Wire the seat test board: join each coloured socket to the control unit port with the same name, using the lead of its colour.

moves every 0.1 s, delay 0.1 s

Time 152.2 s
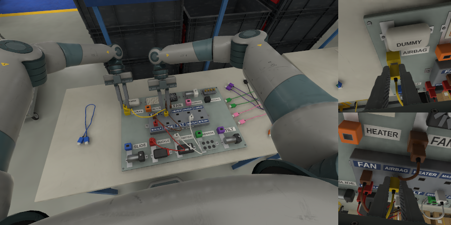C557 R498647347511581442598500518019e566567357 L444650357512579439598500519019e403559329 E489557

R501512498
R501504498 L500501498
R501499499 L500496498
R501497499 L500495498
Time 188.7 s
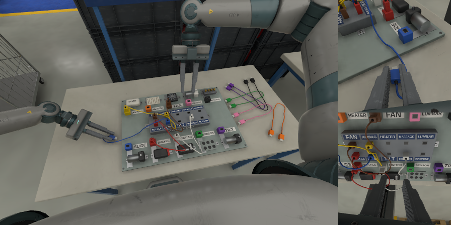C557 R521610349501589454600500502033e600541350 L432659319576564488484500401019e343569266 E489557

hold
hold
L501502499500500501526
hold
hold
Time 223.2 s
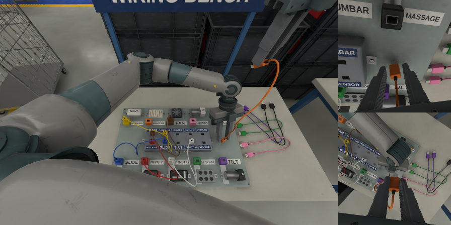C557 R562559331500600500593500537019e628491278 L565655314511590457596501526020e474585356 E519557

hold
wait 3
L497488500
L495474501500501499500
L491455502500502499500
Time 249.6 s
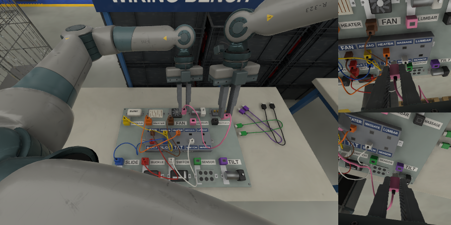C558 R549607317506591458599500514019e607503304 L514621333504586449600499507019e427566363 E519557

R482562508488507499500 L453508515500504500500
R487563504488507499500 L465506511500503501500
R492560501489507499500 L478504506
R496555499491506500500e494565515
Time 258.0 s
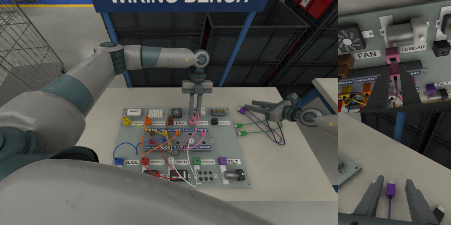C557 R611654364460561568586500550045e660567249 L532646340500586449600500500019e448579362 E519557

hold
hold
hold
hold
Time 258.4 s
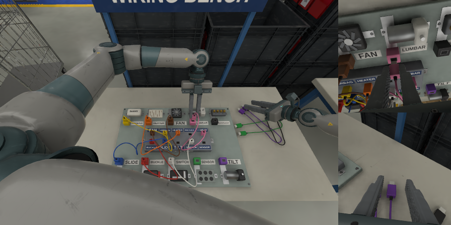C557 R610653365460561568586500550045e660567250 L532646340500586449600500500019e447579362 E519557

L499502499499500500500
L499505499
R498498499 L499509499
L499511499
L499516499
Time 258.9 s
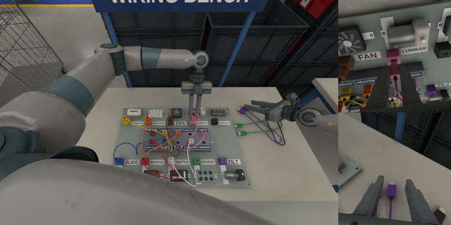C557 R610653365460561568586500550045e660567250 L532648340500585448600500500019e448580361 E519557

L498518499
L498516499
hold
L498504499
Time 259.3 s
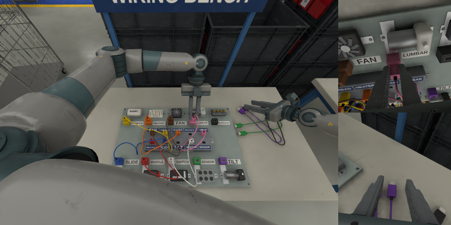C557 R611653365460561568586500550045e660567250 L532651340501585447600500501019e448582361 E519557

L498499499
L498497499
hold
hold
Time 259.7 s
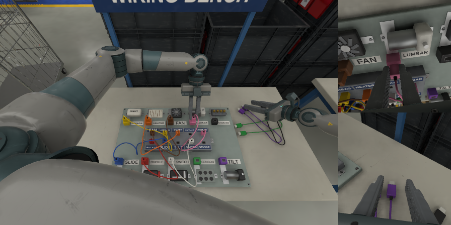C557 R610654365460561568586500550045e660567250 L532651340500585447600500501019e448582361 E519557

L498497499500500500500
hold
hold
L499497499499500500514
hold
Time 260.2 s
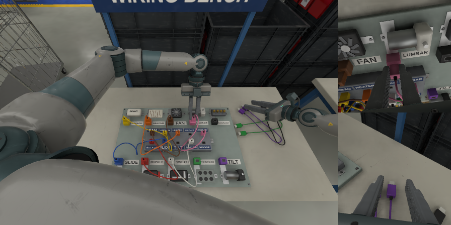C558 R610653364460561568586500550045e660567249 L531651340501585448600500501019e447582361 E519557

hold
hold
R498500500500499500482 L499498500
R498507499500497500500 L499488504
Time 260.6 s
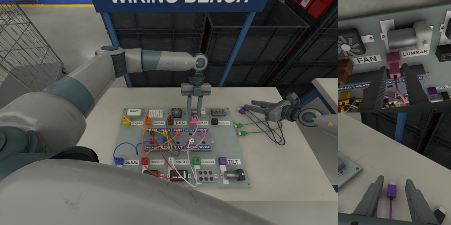C557 R611653365460561568586500550045e660567250 L532650340501585447600500501033e448582361 E519557

R497515498500494500500 L498474509
R498519497 L498455512
R498518497 L498441513
R499513498 L499435510
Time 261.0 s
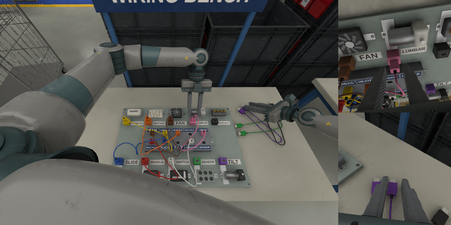C557 R610656364458562566584500554027e659574248 L532646342501585447600500501033e448578362 E519557

R498509499 L498439506
L499456502
hold
hold
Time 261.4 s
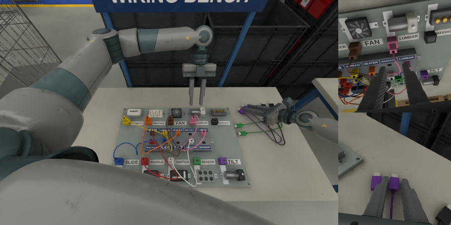C557 R610661364456561566583500555027e658578247 L532625345501585448600500501033e447568364 E519557

R498499500500500500473
hold
hold
hold
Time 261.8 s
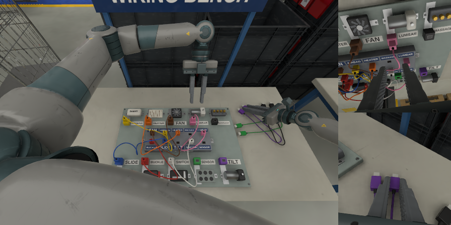C557 R610661364456561566583500555019e658579247 L532623345501585447600500501033e447567365 E519557

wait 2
R499487499499500499500
R499473499497500498500
R499453499495501496500e508454509
R499439498492502495500e508447508
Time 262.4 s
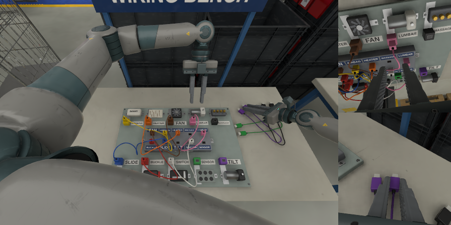C557 R610660364456562566583500555019e659575248 L532623345500585447600500501033e447567365 E519557

R499430498491502494500e507444505
R499426498490503494500
R499424498490503494500
R499423498490503494500
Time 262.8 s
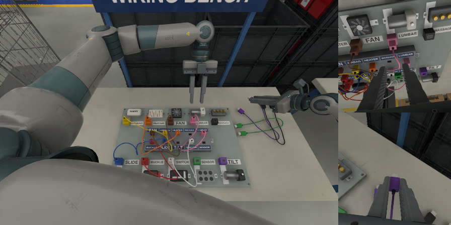C557 R610639364461570561585500553019e662558249 L532623345500585447600500501033e447567365 E519557

R500423499491502494500
R499423499491502494500e496459509
R499423500490502494500e493457514
R499423500490502494500e491457516
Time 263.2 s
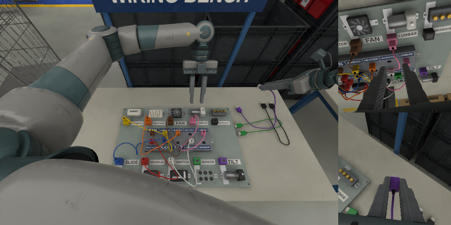C557 R610618364467577555586500551019e662545249 L532623345500585447600500501033e447567365 E519557

R499424500490502494500e488456519
R499425498490502494500
R498430494490503494500
R498437487490503494500
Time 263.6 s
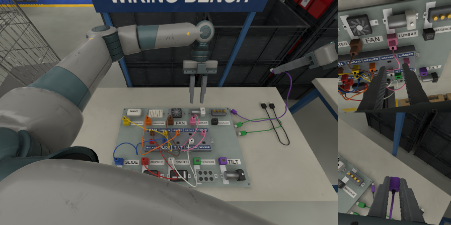C557 R611594364473584547587500549019e659531253 L532623345500585447600500501033e447567364 E519557

R498444478490502494500
R498449470490502495500
R498454463490502495500e493470494
R497458458490502495500 L499497499500500500503
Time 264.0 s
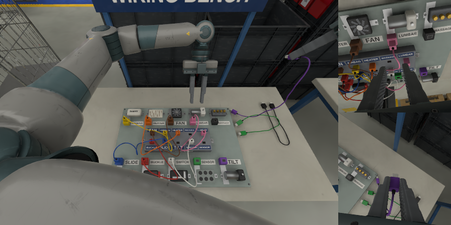C558 R611573359481591537589500546019e656520255 L532623345500585447600500501033e447567364 E519557

R497463454490503495500 L500487499500498500500
R497467453490503495500 L504475497500497500503
R497473454489502495500 L515463492501494500500
R497477456489502495500 L529459485501492500503
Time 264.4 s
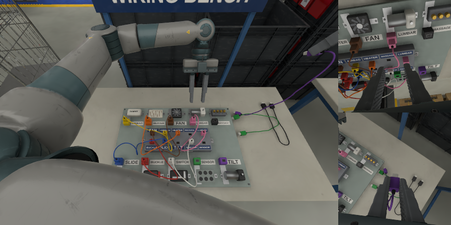C557 R610561345486595528590500544019e655512250 L532621345501585447600500502039e447566365 E519557

R497481459489502495500 L545470477500491500500
R498483463490502495500e494484495 L557488472500490500503
R498484468490502495500 L562509470499490500500
R499485472489503495500 L560525470500490500500
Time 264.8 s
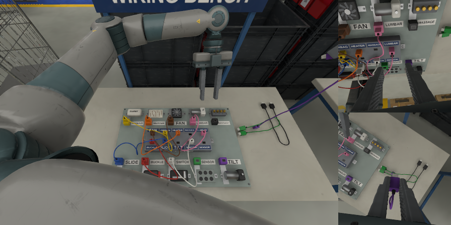C557 R610554333492598518591500542019e654507247 L544611339506585448599500511045e456560365 E519557

R498484478489503495500 L548538476500490500500
R498484484489503496500 L534544482500491499500
R497484490491502496500 L521542489500492499500
R497486494493501497500 L512534493
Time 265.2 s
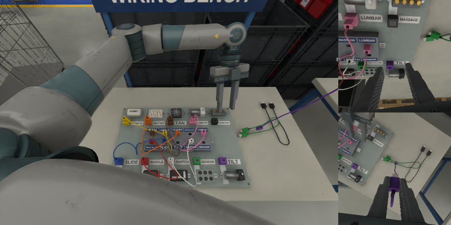C557 R609550325497600507592500539019e651502248 L561620331510585448598501521045e468566362 E519557

R498489496 L505522496500496499500
hold
hold
hold
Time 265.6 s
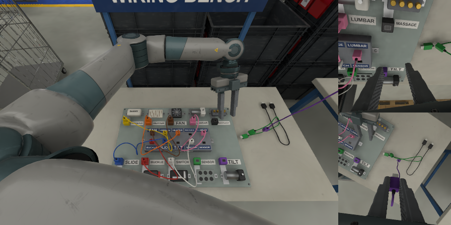C558 R610547324500600501593500538019e649499250 L564629330513585449597500526045e470571361 E519557

hold
hold
hold
L499499499
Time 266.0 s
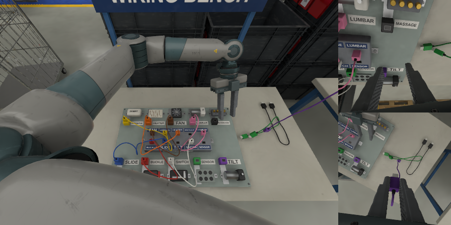C557 R610546324500600501593500538019e649499250 L564630330514585449596500527045e469571361 E519557

hold
hold
hold
hold
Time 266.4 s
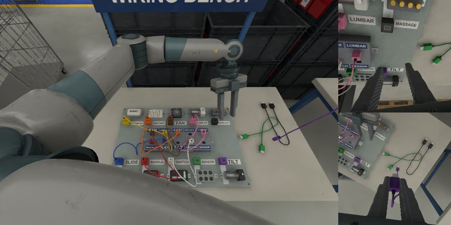C557 R610546324500600501592500538019e649499250 L564630330514585449596500527045e469571361 E519557

hold
hold
hold
hold
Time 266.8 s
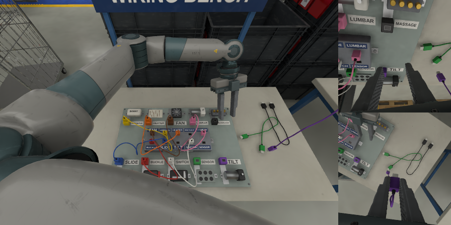C557 R610546324500600501593500538019e649499250 L564630330514585449596500527045e470571361 E519557

hold
hold
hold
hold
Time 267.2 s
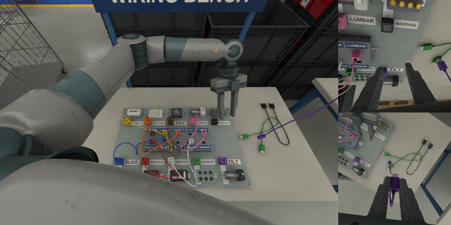C557 R610546324500600501593500538019e649499250 L564630330514585449596500526045e470571361 E519557

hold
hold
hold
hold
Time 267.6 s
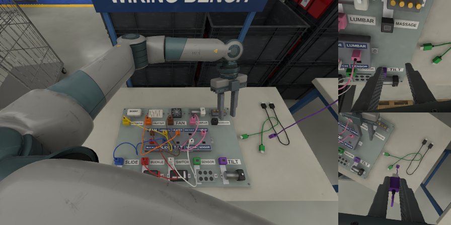C557 R610546324500600501593500538019e649499250 L564630330514585449596500526045e470571361 E519557

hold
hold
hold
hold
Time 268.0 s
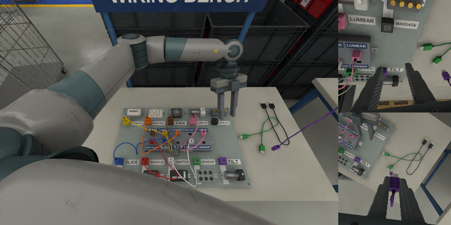C557 R610546324500600501593500538019e649499250 L564630330514585449596500526045e470571361 E519557

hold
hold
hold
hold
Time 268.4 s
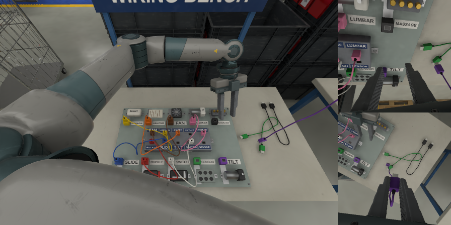C557 R610546324500600501593500538019e649499250 L564630330514585449596500526045e470571361 E519557

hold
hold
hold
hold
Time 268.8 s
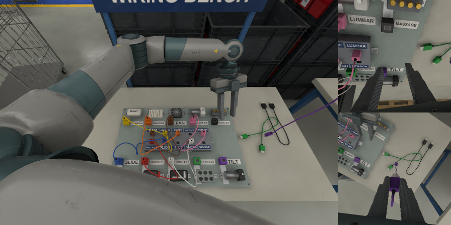C557 R610546324500600501593500538019e649499250 L564630330514585449596500526045e470571361 E519557

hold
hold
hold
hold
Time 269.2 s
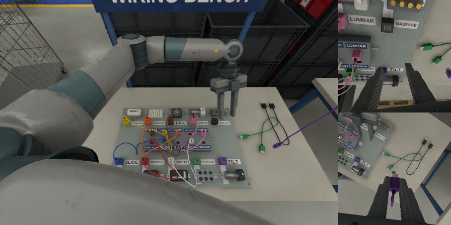C557 R610546324500600501593500538019e649499250 L564630330514585449596500526045e470571361 E519557

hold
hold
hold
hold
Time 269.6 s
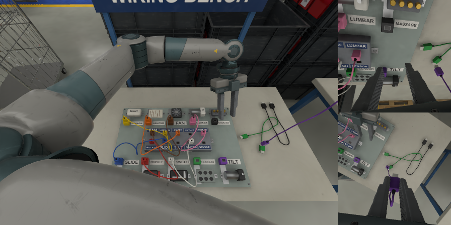C557 R610546324500600501593500538019e649499250 L564630330514585449596500526045e470571361 E519557

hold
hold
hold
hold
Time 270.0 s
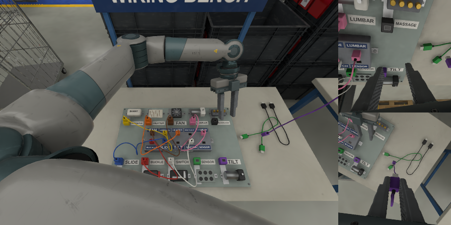C557 R610546324500600501593500538019e649499250 L564630330514585449596500526045e470571361 E519557

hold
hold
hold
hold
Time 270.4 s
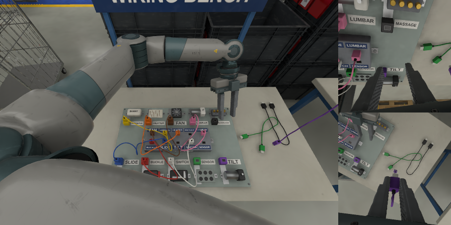C557 R610546324500600501593500538019e649499250 L564630330514585449596500526045e470571361 E519557

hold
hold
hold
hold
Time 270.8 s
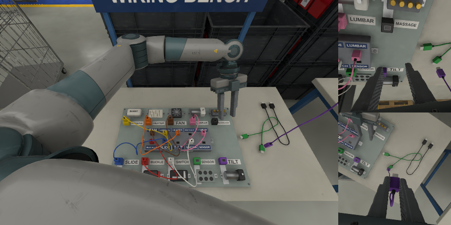C557 R610546324500600501593500538019e649499250 L564630330514585449596500526045e470571361 E519557

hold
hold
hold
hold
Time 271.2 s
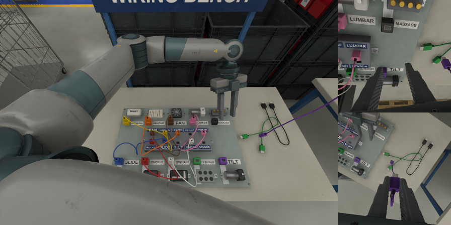C557 R610546324500600501593500538019e649499250 L564630330514585449596500526045e470571361 E519557

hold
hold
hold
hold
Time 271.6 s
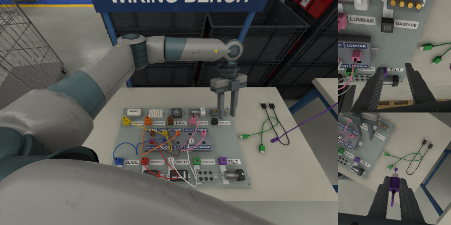C557 R610546324500600501593500538019e649499250 L564630330514585449596500526045e470571361 E519557

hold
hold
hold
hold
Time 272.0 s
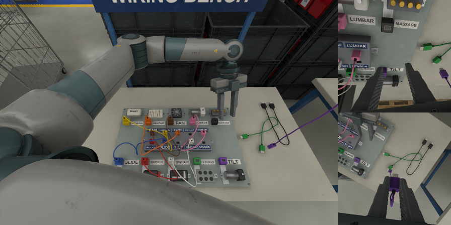C557 R610546324500600501593500538019e649499250 L564630330514585449596500526045e470571361 E519557

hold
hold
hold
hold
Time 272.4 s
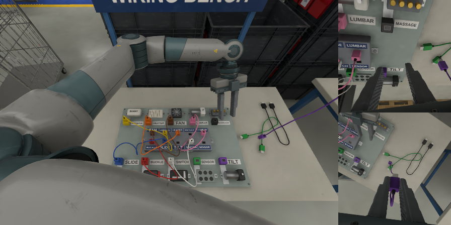C557 R610546324500600501593500538019e649499250 L564630330514585449596500526045e470571361 E519557

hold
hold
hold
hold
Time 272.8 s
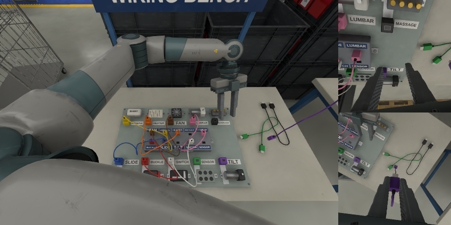C557 R610546324500600501593500538019e649499250 L564630330514585449596500526045e470571361 E519557

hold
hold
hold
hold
